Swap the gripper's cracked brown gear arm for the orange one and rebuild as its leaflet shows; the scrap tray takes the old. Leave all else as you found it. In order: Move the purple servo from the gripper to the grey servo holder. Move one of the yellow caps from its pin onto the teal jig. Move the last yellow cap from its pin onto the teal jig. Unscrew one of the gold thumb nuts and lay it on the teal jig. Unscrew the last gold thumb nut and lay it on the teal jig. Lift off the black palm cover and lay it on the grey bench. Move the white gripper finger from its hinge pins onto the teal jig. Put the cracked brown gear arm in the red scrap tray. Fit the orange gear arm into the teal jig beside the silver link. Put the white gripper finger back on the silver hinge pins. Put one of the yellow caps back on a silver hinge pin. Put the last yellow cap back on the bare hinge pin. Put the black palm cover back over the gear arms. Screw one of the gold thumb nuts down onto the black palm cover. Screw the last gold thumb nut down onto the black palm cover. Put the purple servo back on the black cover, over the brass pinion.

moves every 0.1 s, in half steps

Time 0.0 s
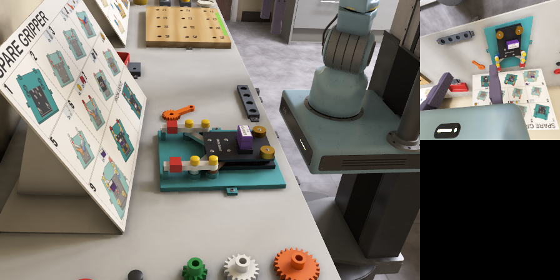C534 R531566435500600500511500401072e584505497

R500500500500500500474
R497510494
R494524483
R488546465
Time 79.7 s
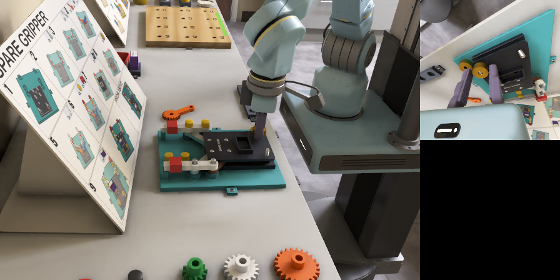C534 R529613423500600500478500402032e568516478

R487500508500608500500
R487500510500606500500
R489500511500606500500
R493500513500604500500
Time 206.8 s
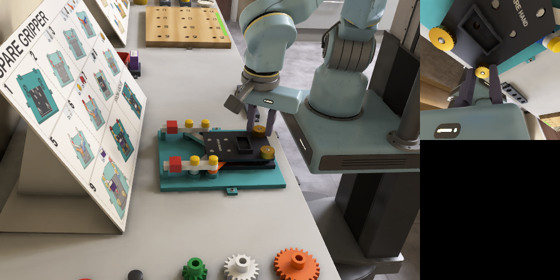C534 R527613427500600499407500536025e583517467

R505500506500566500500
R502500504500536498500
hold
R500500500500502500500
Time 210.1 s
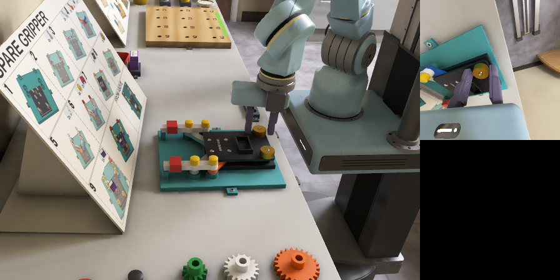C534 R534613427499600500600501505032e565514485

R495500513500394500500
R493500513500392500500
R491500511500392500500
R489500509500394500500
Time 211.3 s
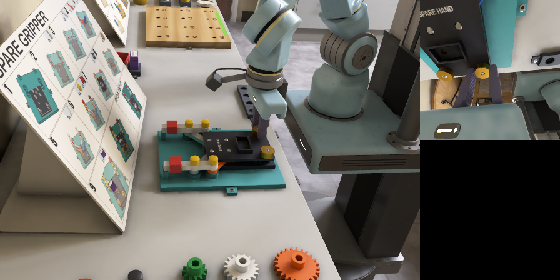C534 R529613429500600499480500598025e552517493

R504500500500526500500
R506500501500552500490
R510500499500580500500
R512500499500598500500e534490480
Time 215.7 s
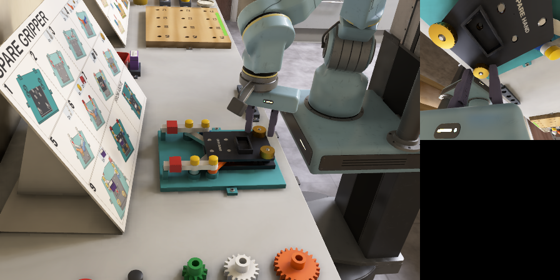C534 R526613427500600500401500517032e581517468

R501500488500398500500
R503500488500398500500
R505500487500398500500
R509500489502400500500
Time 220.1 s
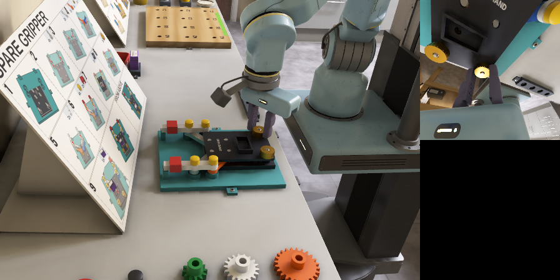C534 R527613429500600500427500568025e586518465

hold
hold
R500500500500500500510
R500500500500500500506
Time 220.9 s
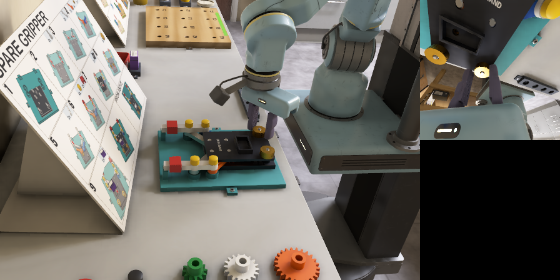C534 R527613429500600500429500570031e586518466

R496458502500498500500
R491444507500494500500
R476452521500480500516
R456474539500462500500
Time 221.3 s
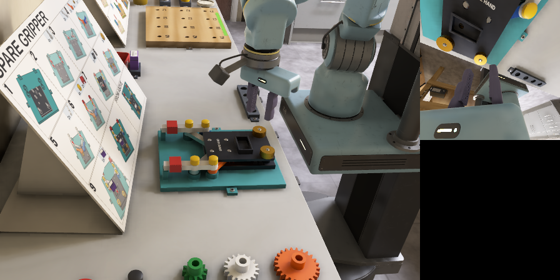C534 R525603431500600500424500565034e586515471

R438492553500446500500
R429500563500436500500
R425504567500430500500
R423506567500430500500
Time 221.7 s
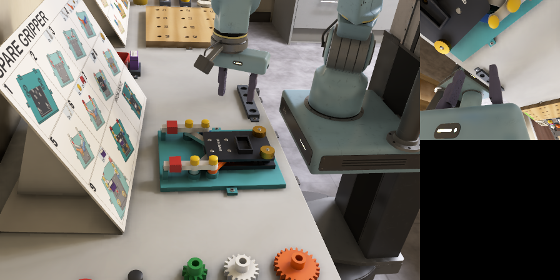C534 R512602442500600500405500531047e575514477

R425506567500430500500
R427506569500428500500
R431504566500428500500
R429504569500428500500
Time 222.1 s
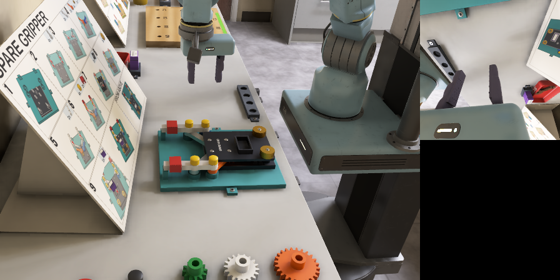C534 R495603459500600500404500472047e563515483

R431506568500428500500
R435504568500430502500
R436504570500430502500
R436506572500430500500
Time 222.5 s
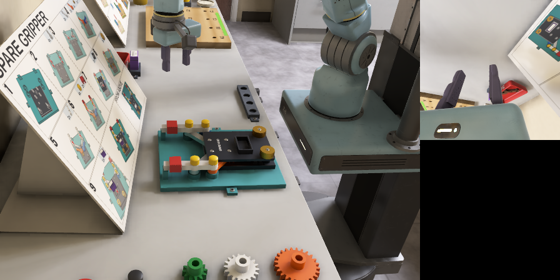C534 R481604474500600500432500427047e552517490

R438506574500428500500
R440504573500430502500
R440504573500430502500
R440506575500432502500
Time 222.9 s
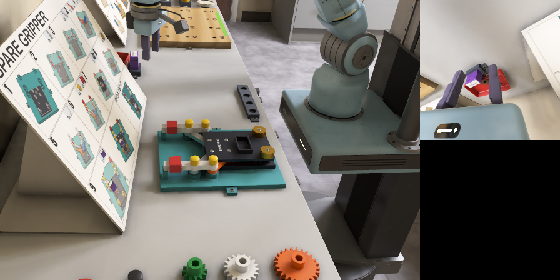C534 R467605491500600500479500402047e541521499

R451504564500444500500
R465502546500458500500
R481502524500476502500
hold
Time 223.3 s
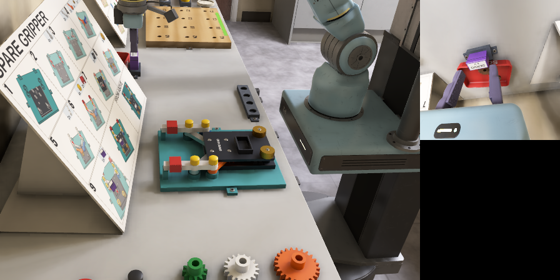C534 R459606501500600500511500401047e535524506

hold
hold
hold
R500514500
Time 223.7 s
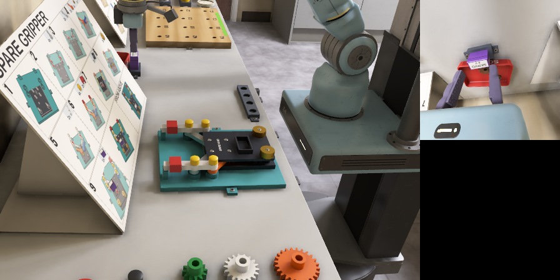C534 R459606501499600500511500401047e535524506

R500530500
R500538500
R500534500500500498484
R500522502
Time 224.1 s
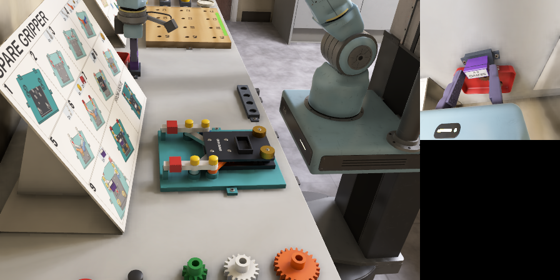C534 R459613501500600500511500401046e533526506

R498510504
hold
hold
hold
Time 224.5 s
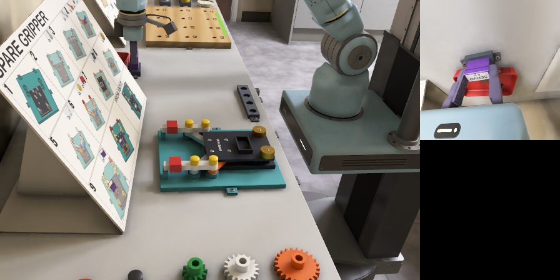C534 R459614502500600500511500401039e532527506

R500482502
R500458500
R502426498
R505412493
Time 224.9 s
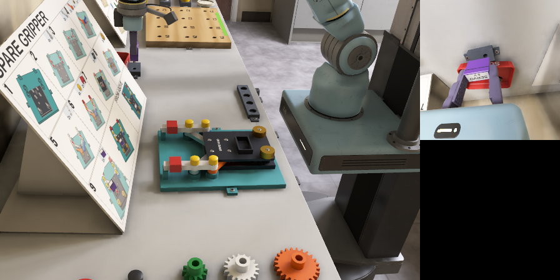C534 R459606502500600500511500401039e535524506

R517424476
R533452454
R548478430
R559492415
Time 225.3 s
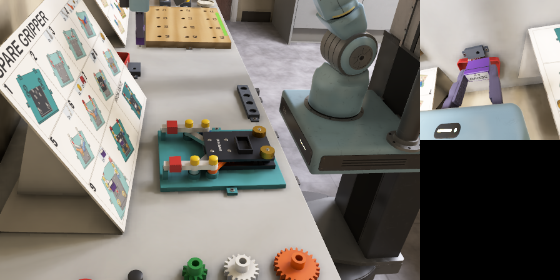C534 R466594492500600500511500401039e543519504

R564500408
R566502406
R564500408
R566500406
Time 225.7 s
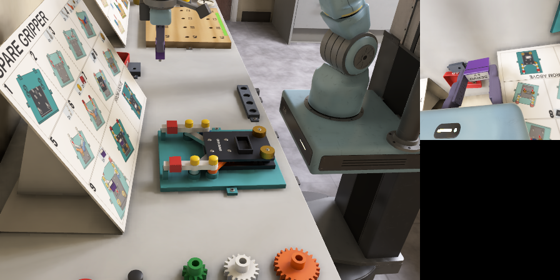C534 R479594472500600500511500401039e552515497

R566500408
R562500410
R564500408
R566498406
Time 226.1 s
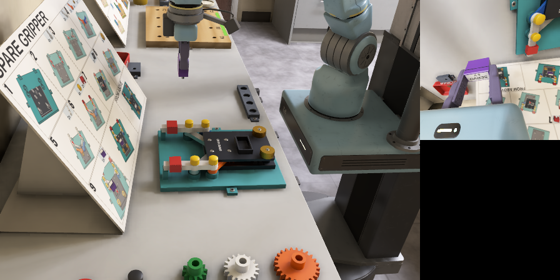C534 R493594452500600500511500401039e558514491

R566500408
R564500408
R564500408e525508457
R564500408e523510455
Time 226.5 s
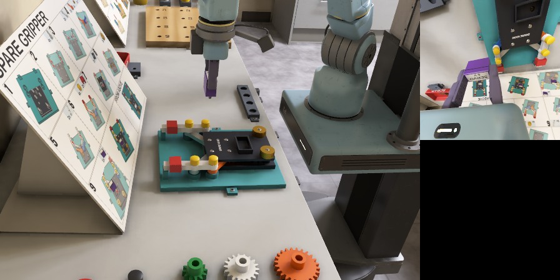C534 R507594432500600500511500401039e564515483

R564502408
R560506413
R549522432
R533540454
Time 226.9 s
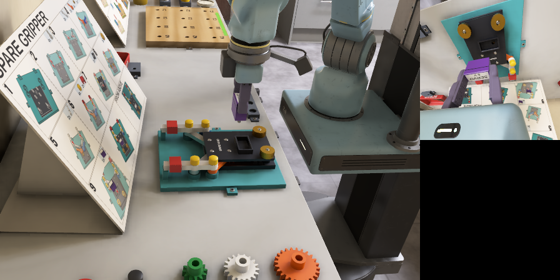C534 R520596413500600500511500401039e567518474

R517548476500500500500
R507544491
R500526498
hold
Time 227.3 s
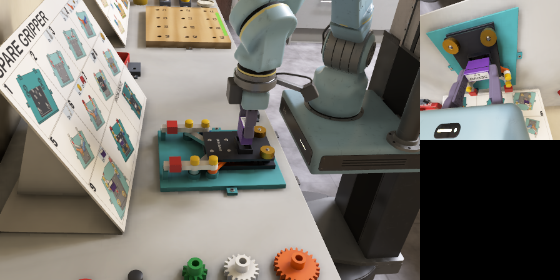C534 R522605410500600500511500401039e566521470

hold
R500498502
R500500502
R500504502
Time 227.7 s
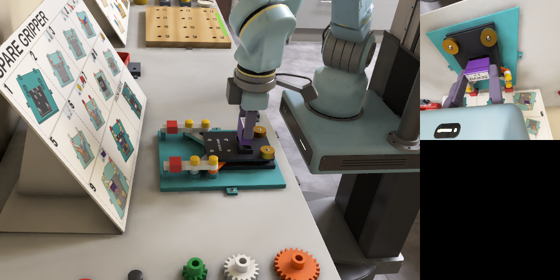C534 R522605410500600500511500401039e566521470

R500510500
R502514500
R502516500
R500518500
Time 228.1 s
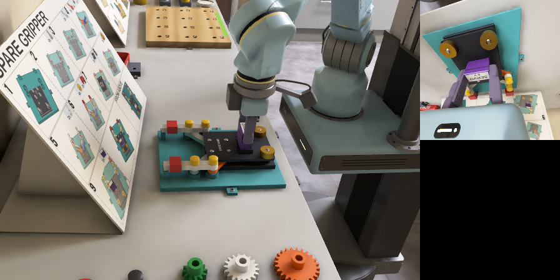C534 R522608410500600500511500401039e565521470

R500520500
R500520500
R500524500
R500524500500500500500
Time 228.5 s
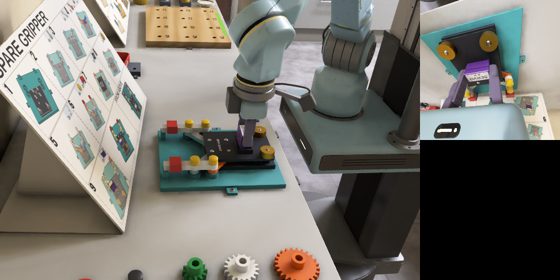C534 R522609410499600500511500401039e565522469

hold
R500516500
R500508500
R500500500
R500494500
R500492500
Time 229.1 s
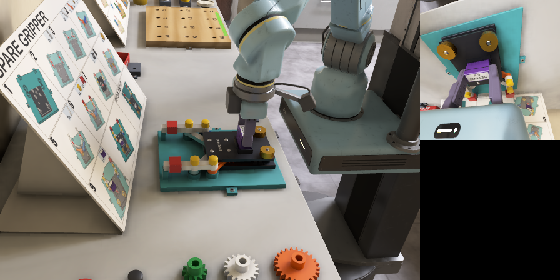C534 R522609410500600500511500401039e565522469

hold
hold
R500492500500500500510
R500492500500500500507
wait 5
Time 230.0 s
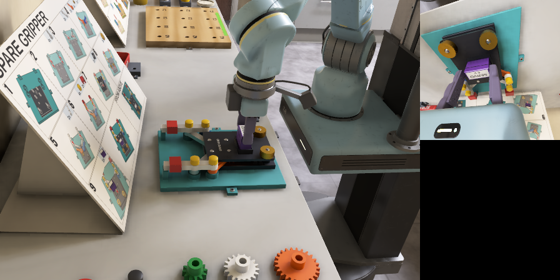C534 R522608410499600500511500401046e565521469

hold
R502496500
R502482498
R506456499
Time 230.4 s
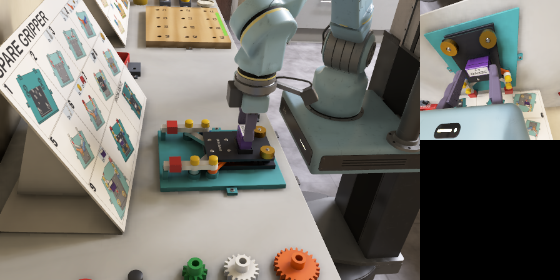C534 R522606410500600500511500401046e566521470

R514426502
R523406505500500500526
R529400509
R527414507
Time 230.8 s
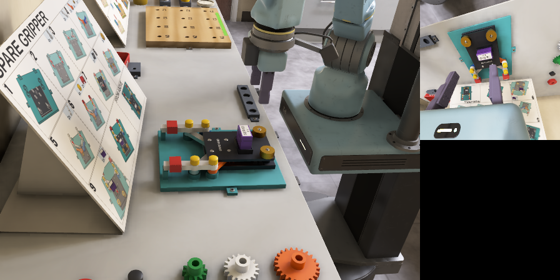C534 R527585411499600500511500401066e571516476

R521436506
R510466503
R504488502
R500498500
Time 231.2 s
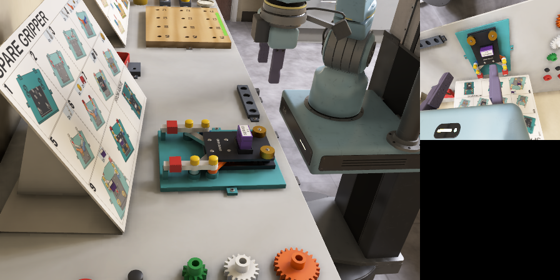C534 R529578412500600500511500401072e574513479

hold
hold
hold
hold
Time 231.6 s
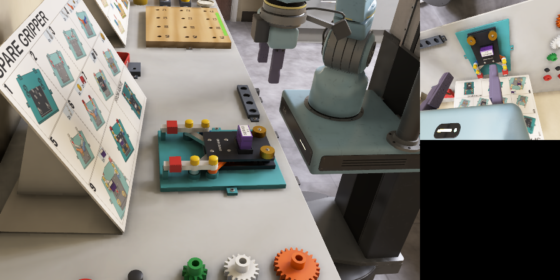C534 R529578412500600500511500401072e573513479

hold
hold
hold
hold
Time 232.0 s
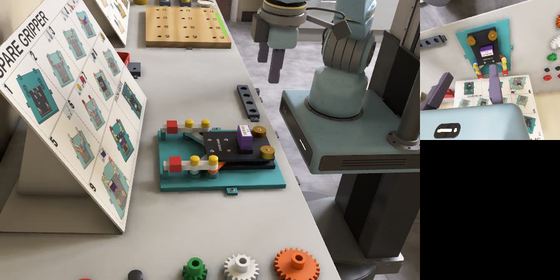C534 R529578412500600500511500401072e573513479

done
